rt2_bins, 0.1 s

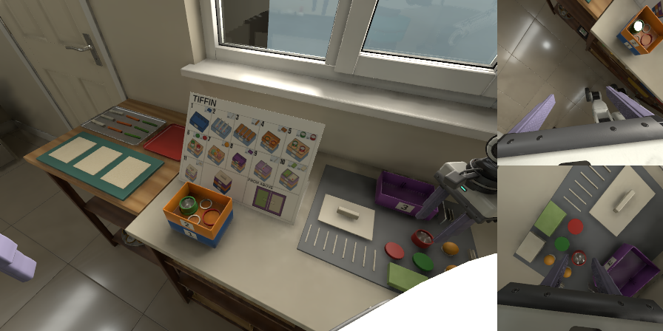R 229 -577 82, 0 1 -100, 94 -33 0, 57. L 362 251 295, 0 0 -100, 0 -100 0, 128. Base. Head -24 44. Camera 145 -34 584, 66 -29 -70, -41 -91 0

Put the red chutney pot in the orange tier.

0 126 126 124 128 127 129 141 128 128 128 128 128 128 0 128 128 128 128 128
